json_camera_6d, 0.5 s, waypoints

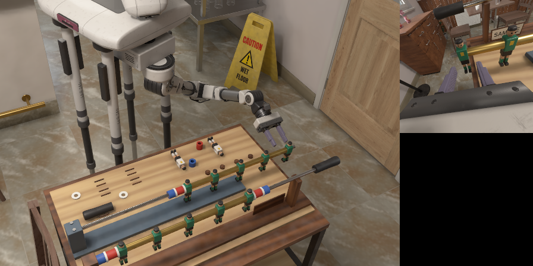R 329 35 1836, 43 84 -34, -88 30 -37, 46. Base. Camera 1371, 4 -73 -68
{"arm": {"position": [0.329, 0.035, 1.836], "rotation": [0.212, -0.460, -0.862, -0.878, 0.297, -0.375], "gripper": 0.046}, "base": [0.000, 0.000, 0.000]}

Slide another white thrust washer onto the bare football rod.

{"arm": {"position": [0.273, 0.023, 1.737], "rotation": [0.201, -0.459, -0.865, -0.884, 0.295, -0.362], "gripper": 0.046}, "base": [0.000, 0.000, 0.000]}
